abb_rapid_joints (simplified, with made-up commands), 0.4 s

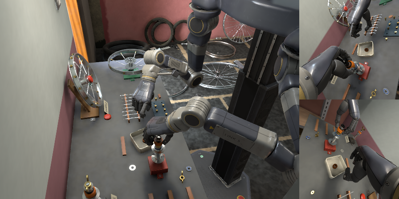R joints 70 6 -70 122 33 -84 -29, 413 -116 956, 13 11 -99, 76 63 17, 19, tips 16 23 106, 17 71 107, 6 43 74, -10 40 66, -21 39 59. L joints 44 66 -86 105 70 -61 -3, 448 45 983, -1 -3 -100, -50 87 -2, 26, tips 15 -28 124, 21 -68 125, 4 -69 125, -12 -63 122, -27 -65 110. Torso joints 634. Base. Camera 749 489 1617, -39 -66 -64, -86 51 0
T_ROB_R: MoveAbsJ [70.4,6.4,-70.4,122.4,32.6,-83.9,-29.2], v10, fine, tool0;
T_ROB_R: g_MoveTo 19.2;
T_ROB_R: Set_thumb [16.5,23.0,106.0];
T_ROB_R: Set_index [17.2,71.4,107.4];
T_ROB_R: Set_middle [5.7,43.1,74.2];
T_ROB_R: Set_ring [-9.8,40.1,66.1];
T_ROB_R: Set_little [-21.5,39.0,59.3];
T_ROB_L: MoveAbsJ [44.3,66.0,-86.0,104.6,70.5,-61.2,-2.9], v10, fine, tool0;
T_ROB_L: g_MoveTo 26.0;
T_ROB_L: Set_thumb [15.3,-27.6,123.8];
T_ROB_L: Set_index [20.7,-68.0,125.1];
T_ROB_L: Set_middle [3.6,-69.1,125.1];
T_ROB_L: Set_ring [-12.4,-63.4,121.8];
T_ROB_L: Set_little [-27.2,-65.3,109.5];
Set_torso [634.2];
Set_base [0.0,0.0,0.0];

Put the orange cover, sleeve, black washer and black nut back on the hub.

T_ROB_R: Set_thumb [16.5,23.8,106.1];
T_ROB_R: Set_index [16.8,71.9,107.3];
T_ROB_R: Set_middle [5.7,43.1,74.3];
T_ROB_R: Set_ring [-9.8,40.1,66.2];
T_ROB_R: Set_little [-21.3,39.0,59.4];
T_ROB_L: MoveAbsJ [44.7,64.5,-87.4,104.1,69.1,-60.1,-3.6], v30, fine, tool0;
T_ROB_L: g_MoveTo 11.1;
T_ROB_L: Set_thumb [16.0,-37.4,121.5];
T_ROB_L: Set_index [20.9,-62.3,124.3];
T_ROB_L: Set_middle [3.9,-67.1,123.9];
T_ROB_L: Set_ring [-12.4,-63.3,121.8];
T_ROB_L: Set_little [-27.3,-66.1,109.5];
Set_base [-0.1,0.0,0.0];
